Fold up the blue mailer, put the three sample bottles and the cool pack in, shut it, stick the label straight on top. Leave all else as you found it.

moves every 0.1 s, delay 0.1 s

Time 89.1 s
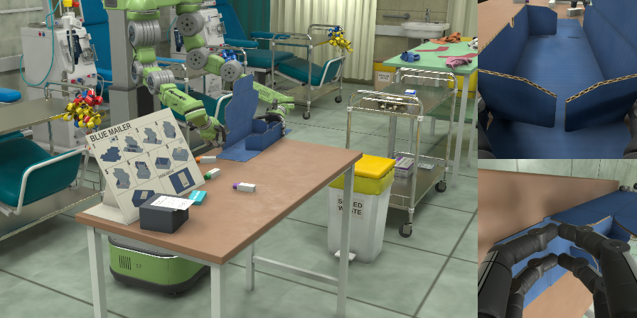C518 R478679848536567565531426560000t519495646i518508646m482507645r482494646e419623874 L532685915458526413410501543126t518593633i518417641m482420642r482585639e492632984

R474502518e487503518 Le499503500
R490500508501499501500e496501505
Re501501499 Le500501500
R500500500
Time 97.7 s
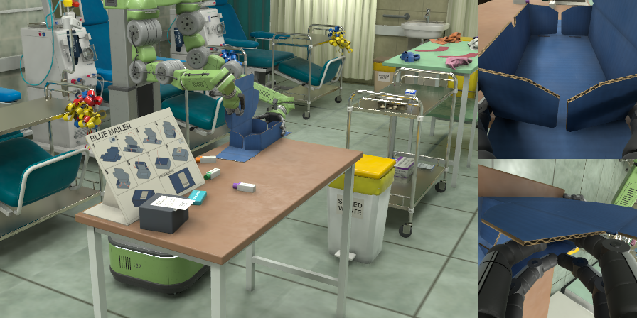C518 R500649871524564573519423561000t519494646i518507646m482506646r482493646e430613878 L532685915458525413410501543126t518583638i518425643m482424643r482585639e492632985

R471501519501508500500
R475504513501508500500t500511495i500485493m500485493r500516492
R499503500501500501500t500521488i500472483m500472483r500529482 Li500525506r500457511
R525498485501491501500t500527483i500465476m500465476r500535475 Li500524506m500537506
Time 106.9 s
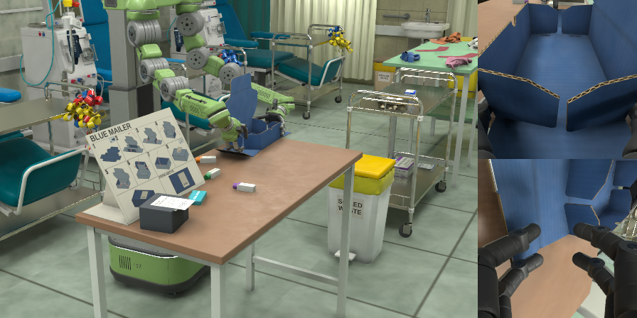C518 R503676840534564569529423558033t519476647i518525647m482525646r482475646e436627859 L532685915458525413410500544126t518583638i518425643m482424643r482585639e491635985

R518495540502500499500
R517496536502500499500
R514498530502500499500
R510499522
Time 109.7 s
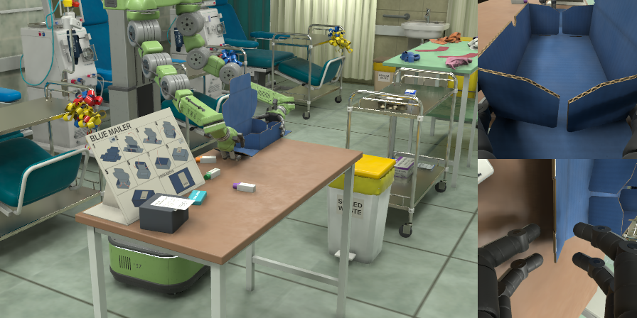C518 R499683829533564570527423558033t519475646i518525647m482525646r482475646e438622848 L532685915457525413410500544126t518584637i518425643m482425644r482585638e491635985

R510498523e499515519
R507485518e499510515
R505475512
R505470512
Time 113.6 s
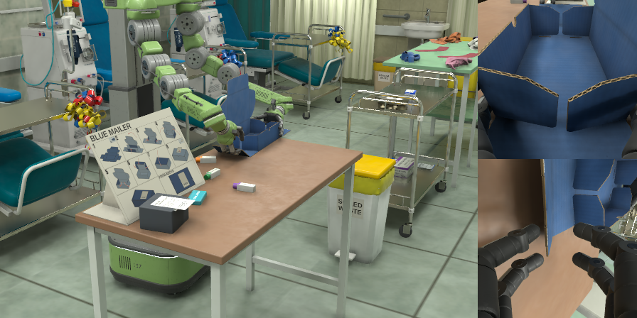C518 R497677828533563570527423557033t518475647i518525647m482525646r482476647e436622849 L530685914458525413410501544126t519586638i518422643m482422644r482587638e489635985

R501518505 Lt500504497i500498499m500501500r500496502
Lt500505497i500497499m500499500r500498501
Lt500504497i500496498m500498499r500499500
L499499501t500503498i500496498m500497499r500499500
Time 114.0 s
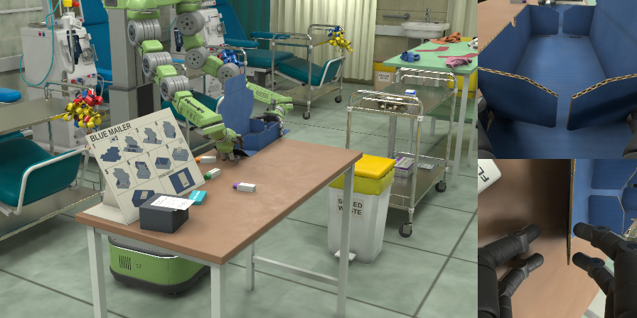C518 R497684828533564569528423558033t518475647i518525647m482525646r482476647e437624848 L530685914458525413410501544126t519590635i518419641m482420642r482588637e489635985

Lt500502499m500498499r500501500
R500499501 Li500498499m500498499r500501500
Lt500499501i500502501m500501500r500499501
Li500503502
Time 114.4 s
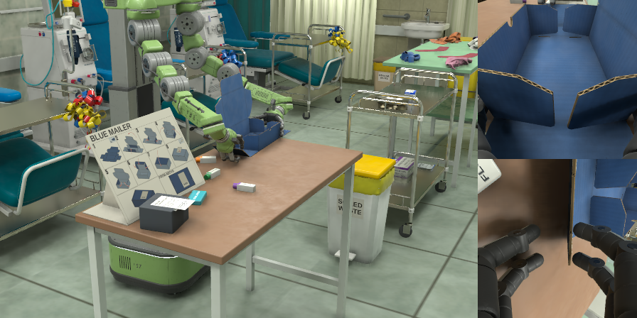C518 R498684828533564569528423558033t518475647i518525647m482525646r482476647e437624848 L530685914458525413410501544126t519593633i518414639m482417641r482590636e488635985

R499499503 Lt500497502i500505503m500503502r500497502
R500499511499501500500 Lm500501501
R502500522 Li500504502
R504500528500501500500 Lt500499501i500502501r500498501
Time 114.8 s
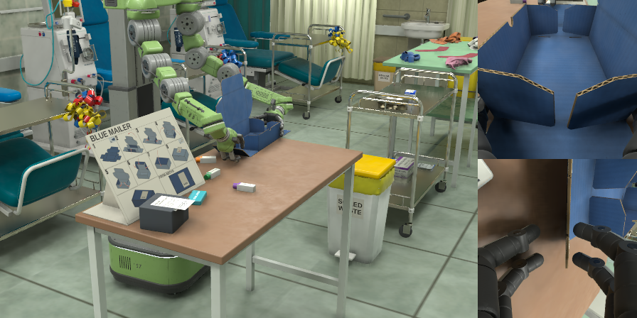C518 R498684831534565568528424558033t518475647i518525647m482525646r482476647e436626850 L530685914458525413410501544126t519592634i518416640m482418642r482589637e488635985

R505498528 Li500501501m500499500r500499501
R506493524500501500500 Lr500499500
R507487519499501500500 Lm500499499
R506481516498500501500 Lt499500500i500501500
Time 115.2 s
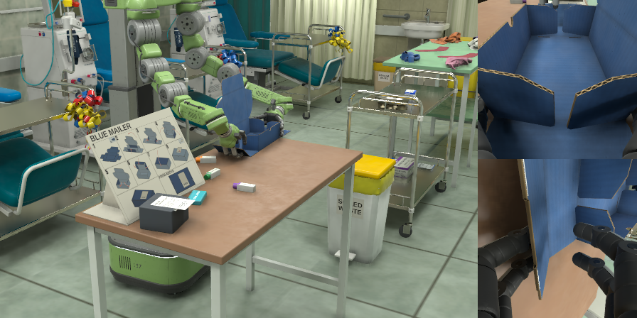C518 R501682841535566567530424558033t518475647i518525647m482525646r482475647e434633860 L530685915458525413410501544126t519592634i518415640m482417642r482589637e489635985

R506478515497499501500t501501500e501501511
R507477516497500501500e502502511 Li500501500r500500501
R507479517497500502500
R508481519497500502500 Lt501500500
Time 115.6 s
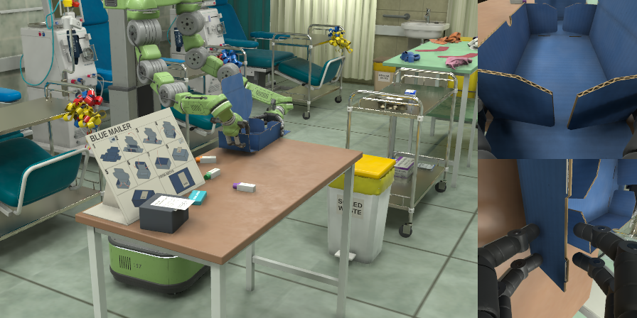C518 R504674847533569564531428562034t519475647i518525647m482525646r482475647e433634866 L530685915458525413410501544126t518593634i518414639m482417641r482590636e489635985

R509482521498500502500 Lr500499500
R510485522498499501500
R510488523497499501500r500502500
R510491524497500502500r500503500 Lt500496502i500506503m500502501r500498501
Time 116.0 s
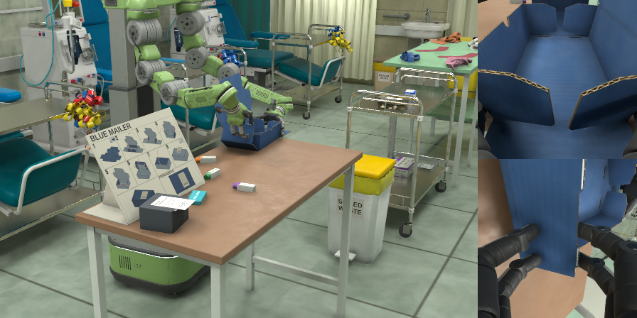C518 R508667855531573560533432566033t519475647i518525647m482525647r482473647e434633871 L530685915457525413410501544126t519595633i518412638m482417641r482591636e489635985

R511492525498500502500r500504500 Lt500493504i500513507m500507504r500493504
R512494525503500501500 Lt500492505i500516508m500510505r500491505
R510495521509500500500t499500500m500496499 Lt500491505i500519508m500513505r500487506
R499493499511500497500t499499500m500495499 Lt500495503i500511505m500508503r500490505
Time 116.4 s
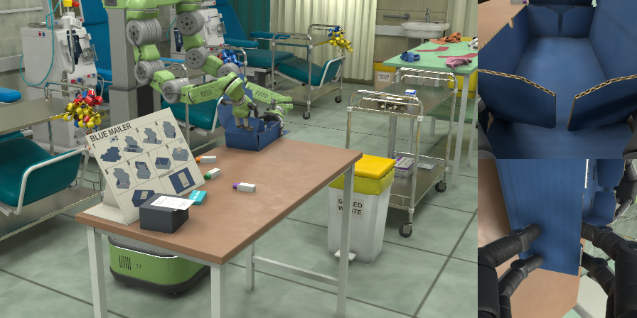C518 R513663865530575559535433566034t519476646i518527647m482528647r482476646e436633876 L530685915458525413410501544126t519590636i518419642m482420643r482588637e489635985

R485489473510499495500i500497499m500494499 Lt500500501i500502501m500503501r500494503
R477485458507500495500t500499500i500498499m500494499 Lt500503499i500498500m500499500r500496503
R476485456503500496500i500499500m500499500 Lt500504498i500498499m500497499r500497502
R477495457m500501500r500499500e496476475 Li500497499r500498501e502501499
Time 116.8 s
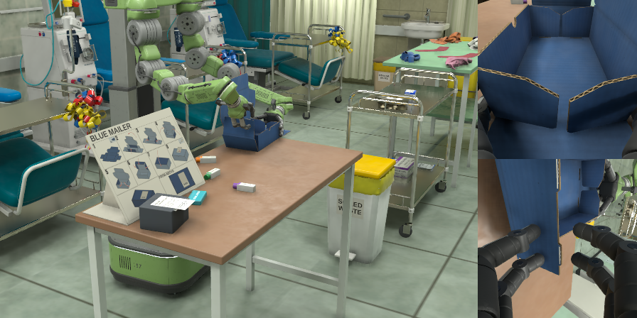C518 R507658854534565568530424558032t518475646i518524646m482523646r482477647e435628870 L530685915458525413410501544126t519589636i518420642m482421643r482588637e489635985

R478506457499500500500 Li500498499r500499501
R479517460498500501500 Li500498500m500499500r500501500
R480523463497500501500 Li500499500
R484527471 Lm500499499
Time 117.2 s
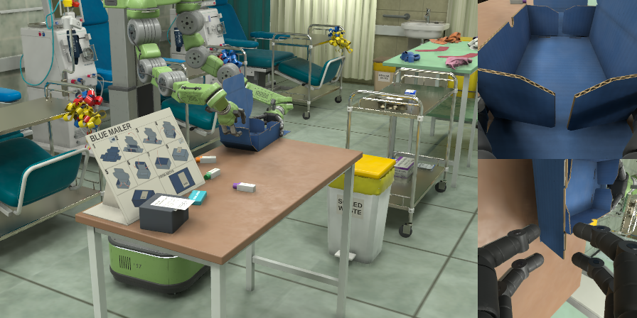C518 R498662836534566567530425559033t518475646i518524647m482524646r482476647e433621859 L530685914458525413410501544126t519592635i518415640m482418642r482590637e488635985

R489528480 Lt500500499
R496528496 Li500501500
R503525509500500500500
R504517511
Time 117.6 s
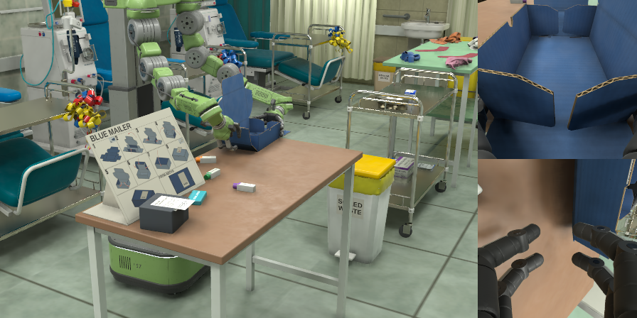C518 R495674830534566567530425559033t518475646i518524647m482524646r482476647e433624853 L530685914458525413410501544126t519592634i518414639m482418641r482590636e488636985

Lt500499501i500504502m500501500
Lt500497503i500508504m500504502r500495502
Lt500496503i500510505m500506503r500494503
Li500507504m500504502r500496502
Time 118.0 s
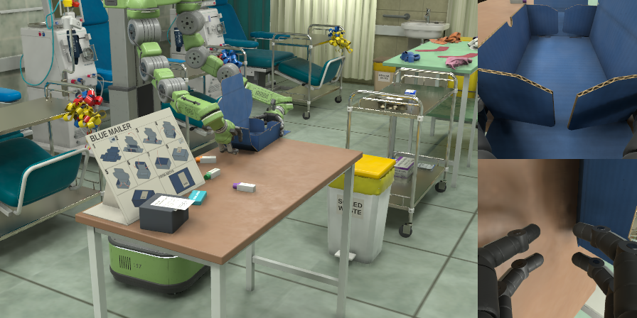C518 R496677832534566567530425559033t518475646i518524647m482524646r482476647e433627854 L530685915458525413410501544126t519592634i518415640m482419642r482589637e488636985

Lt500498501i500504502m500501501r500498501
Li500502501m500499499r500499500
R499498502 Lt500501500i500501500m500498499
Lr500499500
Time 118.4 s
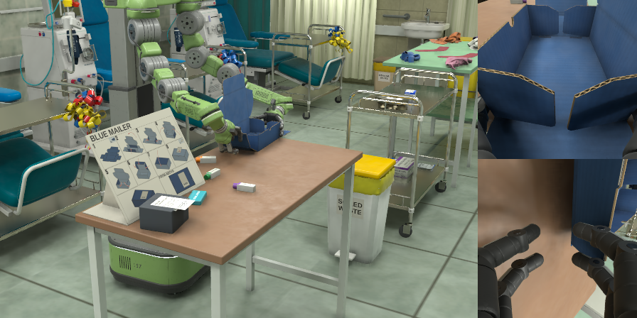C518 R496677831534566567530425559033t518475646i518524647m482524646r482476647e433627855 L530685915458525413410501544126t519591635i518416640m482419642r482589636e488636985

Lt500501500i500500501
Li500500501r500500501
hold
Lt500499500i500501501
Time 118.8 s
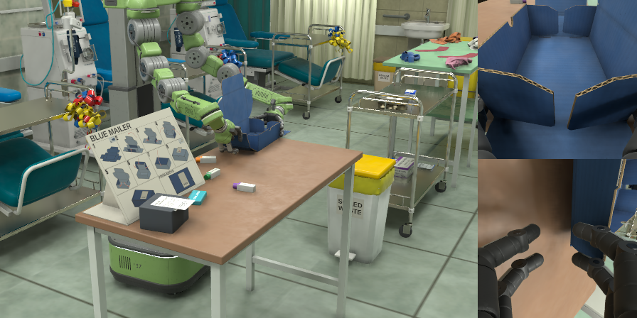C518 R496677832534566567530425559033t518475646i518524647m482524646r482476647e433627855 L530685914458525413410501544126t519593634i518414640m482418641r482590636e488636985

Li500502500m500499500
R503498509501500499500 Lr500499500
R511496526502500499500 Li500501500
R518495539503500499500
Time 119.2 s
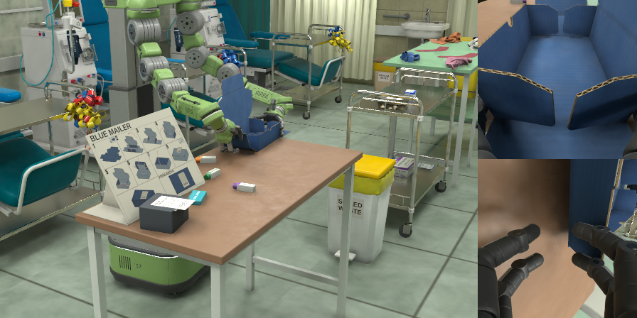C518 R497676834534565568529424558033t518475646i518524647m482524646r482476647e433627855 L530685914458525413410501544126t519593634i518414639m482417641r482590636e488636985

R520495544503500498500 Li500501501
R520495543 Li500503502m500501500r500499501
R519495541502500499500i500501500 Lt500498502i500505503m500502501r500498501
R517496536502500499500
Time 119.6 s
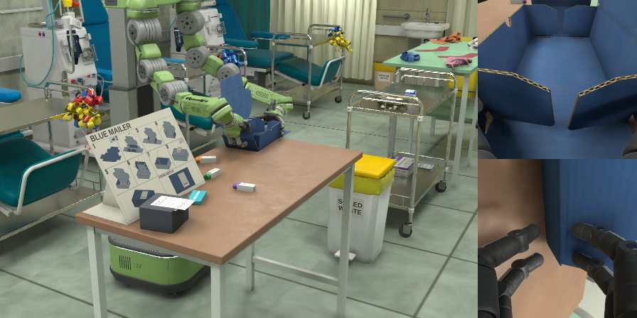C518 R506674852535563569528422556032t518475646i518524647m482524646r482476647e434633866 L530685915458525413410501544126t519593633i518412638m482417641r482590636e488636985

R513498529 Li500505503m500499500
R508499520 Lt500498501i500504502m500499500r500499501
R504499510 Li500503502m500501500
Ri500502500 Lt500499500i500502501m500501500
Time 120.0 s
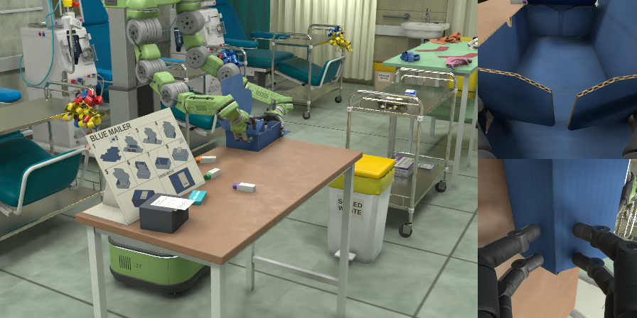C518 R511674862536562570528421555032t518475646i518524646m482524646r482476647e434635873 L530685915458525413410501544126t519593634i518414639m482416641r482590636e488636985

hold
Lm500499499
hold
Lt500498502i500503502m500501501
R499500500i500499500 Lt500497502i500507503m500503502r500497501
Li500508504m500504502r500497502
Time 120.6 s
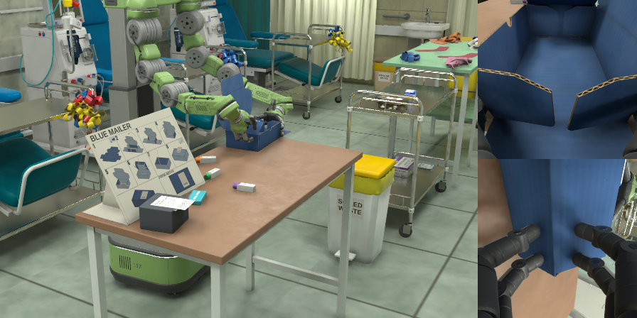C518 R511674862536561570527421555034t518475646i518525646m482524646r482476647e434636873 L530685915458525413410501544126t519593634i518413639m482417641r482590636e488636985

Li500505503m500501500r500498501
R499500501 Lt500499501i500502502m500499500r500499501
Lm500498499
Li500501500m500499500
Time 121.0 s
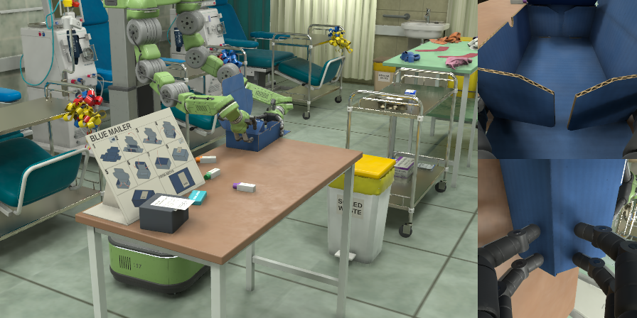C518 R511674862536561570527421555034t518475646i518525646m482525646r482476647e434636873 L530685915458525413410501544126t519592634i518415640m482418641r482590636e488636985

R499500501499500501500m500500501 Li500504502m500502501
R501500503489500506500 Lt500498501i500505502m500503501r500498501
R502500506476499511500 Lt500497502i500506503m500504502r500497502
R503501507470499514500m500499500 Li500507503m500503501r500496502
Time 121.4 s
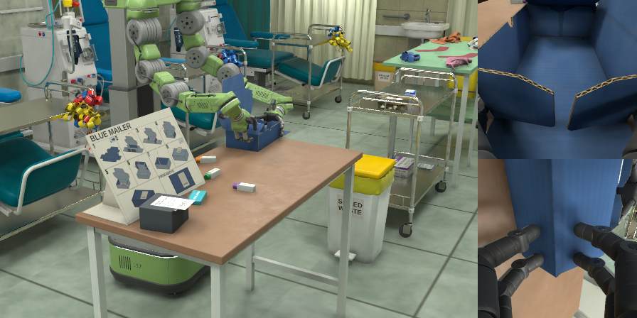C518 R512674863532570563532429563033t518475646i518525646m482525647r482476647e434636874 L530685915458525413410501544126t519592634i518416640m482419642r482590636e488636985

R503505507470500515500 Lt500494503i500510505m500506503r500493504
R502511505475500513500 Li500511505m500507503r500493504
R501516504481500509500 Lt500496502i500508504m500505502r500494503
R500520503487500506500 Lt500499501i500504502r500496502
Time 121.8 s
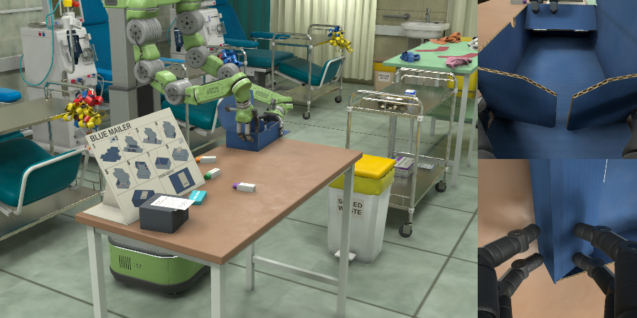C518 R513678864516594531542465584033t518475646i518524646m482524647r482476647e438635883 L530685915458525413410501544126t519588636i518420642m482420643r482588638e488636985

R499522502491500505500i500501501 Lm500502501
R499518502i500503502m500502501 Li500503502m500501501r500497502
R499509501498500501500 Lt500499500i500502501m500499500r500499501
Ri500502502m500501500 Lt500501499i500501500m500499499
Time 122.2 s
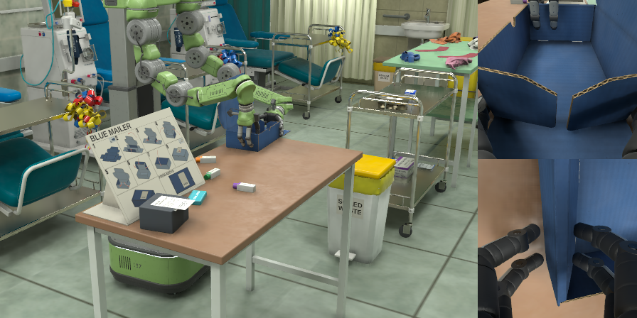C518 R513684864511597521543477587033t518475646i518524646m482524647r482476647e439638886 L530685915458525413410501544126t519589636i518419642m482420643r482588637e488636985

Li500499500m500499499r500499500
Lt500502499i500499499m500499499r500499500
Lt500500501i500501500m500503501r500495502
Ri500499500 Lt500497502i500507503m500508504r500491505
L499500499t500494504i500511505m500512505r500487507
Ri500499499m500500501 Lt500495502i500508504m500509504r500490505
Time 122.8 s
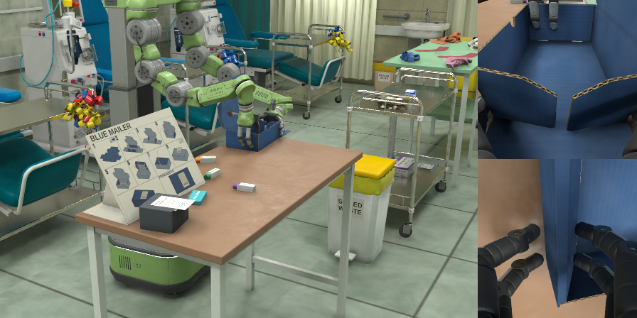C518 R513684864511597520543477587035t518475646i518526648m482525646r482476647e438638887 L530685915458525413410501544126t519590636i518418641m482420642r482588637e488636985

Ri500499499 Lt500498501i500504502m500505502r500493504
Ri500499499 Lt500502498i500499500m500502500r500495502
Lt500504498i500498500m500499500r500497502
Rt500505500r500505500 Lt500504498i500497499m500498500r500498501
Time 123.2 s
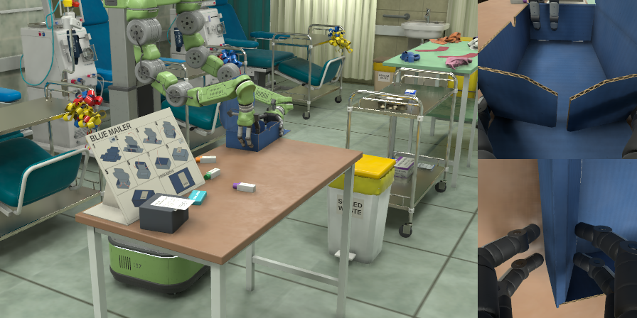C518 R513684864511597520543477587034t518475646i518525647m482525647r482476647e439638887 L530685915458525413410501544126t519588637i518420642m482421643r482588638e489636985

R499501499 Lt500499502i500493496m500490495r500501500
R498501499501500500500i500499500r500505500 Li500493495m500490494
R498501499t500505500i500499500r500505500 L499499499m500493495
R498501499501500500500t500505500i500499500r500505500 Li500498499
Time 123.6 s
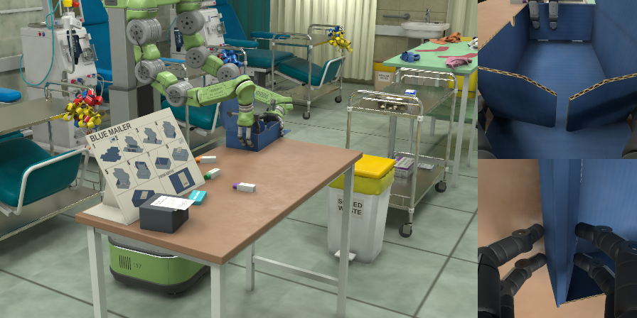C518 R513684864511597520543477587030t518480646i518526647m482525647r482480647e438638886 L530685915458525413410501544126t519589637i518413639m482414639r482589637e488636985

Rr500505500
Rt500501499i500498499m500497499r500502499 Lm500501500
R499499500500500500500t500513494i500478492m500477492r500519491
R499500500t500524487i500462482m500461481r500535480
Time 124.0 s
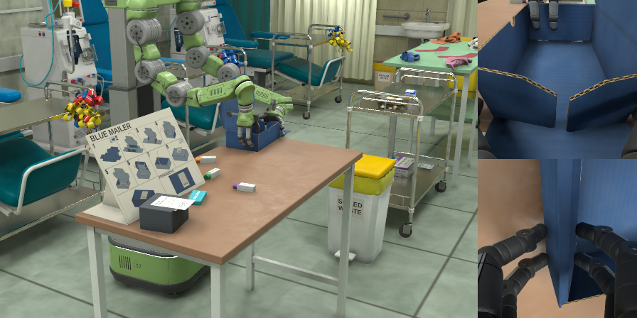C518 R512684864511597521543476587027t518483647i518526647m482525647r482483647e438638886 L530685914457525413410501544126t519589637i518411638m482411637r482589637e489636985

R499500500t500530483i500456475m500456474r500543471
R499500500501500500500i500461478m500461477r500541473
R498499499i500462478r500540473 Lt500498501
R498498499502499499500 Li500501500r500499501
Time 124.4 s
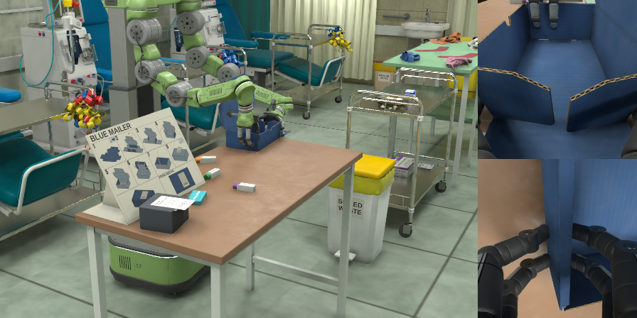C518 R512685863511597521543476587015t518487644i518518644m482518645r482487645e438638886 L530685914457525413410501544126t519589637i518411638m482412637r482589637e489635985

hold
R498499499504500498500 Lr500499500
R498499499508500496500
R499498499510500495500i500467480m500466480r500537474 Lr500499500
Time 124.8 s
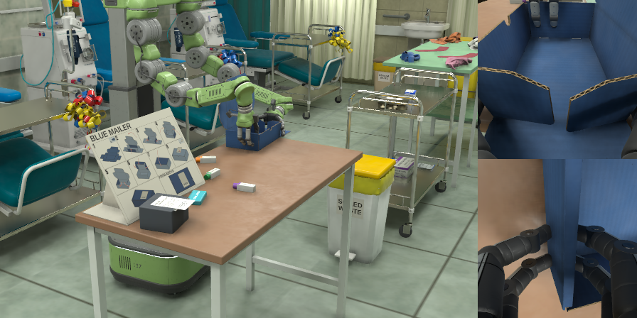C518 R512684863512596524543473586009t518490644i518515644m482515643r482489644e438638885 L530685914457525413410501544126t519589637i518411637m482412637r482589637e489635985

R499498499511500495500t500522487i500471483m500470483r500535476
R499500500
R499503502500499500500m500468481 Lr500499501
R500505503494499503500 Lt499497502
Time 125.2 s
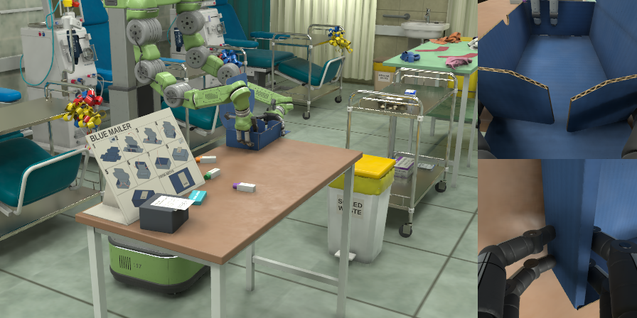C518 R512684862518592535541461582004t518492643i518513643m482513644r482491643e437638883 L530685914457525413410501544126t519589637i518411637m482412637r482589637e489635985

R500506503492499504500
R500506503492500504500 Li500502501
R500509503492500504500 Lr500498501
R499510502495500504500 Lt500498502i500502502r500499501
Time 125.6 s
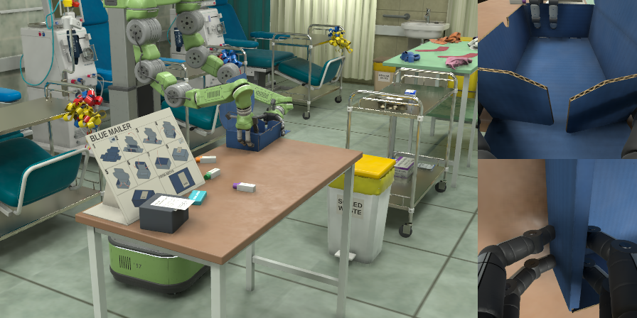C518 R512686863513596525542472586003t518493643i518512643m482512643r482492643e438639885 L529685915457525413410501544126t518588637i518411637m482412637r482589637e489635985

Ri500469481m500468480r500533477
Lt501498501i500503502
R499509501500500501500 Lr500500499
Li500504502r500500499
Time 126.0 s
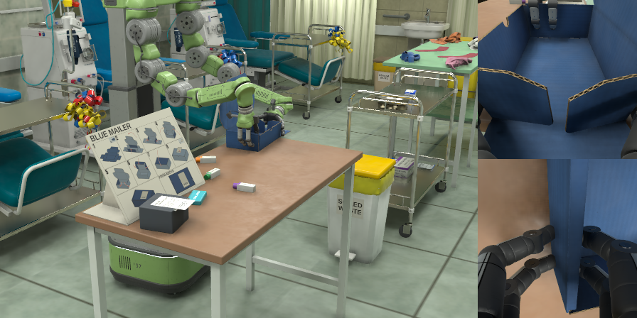C518 R512686863511597520543477587003t518493643i518512642m482512642r482492643e439638886 L529685915457525413410501544126t518588638i518410637m482412637r482588638e489635985

Li500504502m500499499r500499501
R499510502500500501500 Lt500499501i500503502m500499500r500499501
R499511502499500501500 Lt500495503i500510505m500507504r500492504
R499512502498500502500
